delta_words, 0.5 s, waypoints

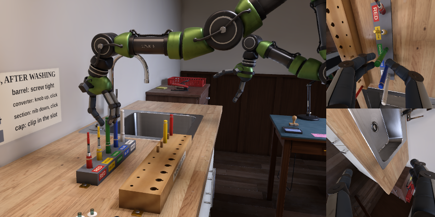R 304 164 1342, -56 70 44, -54 -72 44, 126, tips 0 -75 146, 12 74 147, -12 74 147. L -176 221 876, 24 96 -12, -86 27 43, 23, tips 0 21 145, 12 -19 147, -12 -19 147. Base. Camera 365, 0 20 98, 100 -2 0

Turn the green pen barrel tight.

R right 1 tipaway 0i500500500m500500500 L up 1 away 1 ccw 1 close 18t500490500i500510500m500510500 B501500500
